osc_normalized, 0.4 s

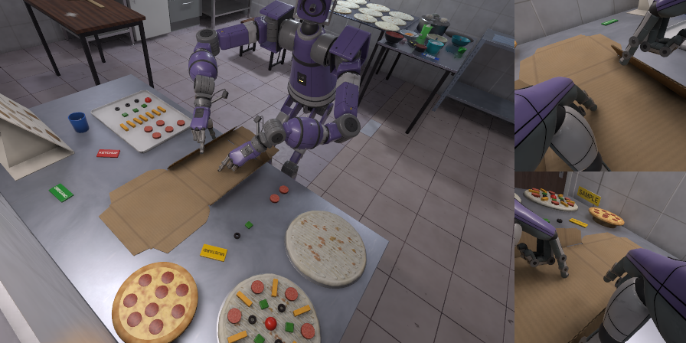R 641 -39 53, 4 30 -95, 90 41 17, 69, tips 21 -10 123, 15 105 124, 6 44 74, -10 40 66. L 620 77 13, -8 -37 -92, -98 20 1, 72, tips 15 13 122, 15 -105 124, 6 -43 74, -10 -40 66. Base. Camera 1192 541 759, -59 -36 -72, -62 77 12

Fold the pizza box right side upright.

[-0.212, -0.250, -0.032, -0.035, -0.013, -0.224, -0.43, -0.010, -0.015, -0.005, 0.000, 0.000, 0.000, 0.000, 0.000, 0.000, 0.000, 0.000, 0.000, 0.000, 0.000, 0.000, 0.000, 0.000, 0.000, -0.18, 0.000, 0.000, 0.000, 0.000, 0.000, 0.000, 0.000, 0.000, 0.000, 0.000, 0.000, 0.000, 0.000, 0.001, 0.001]
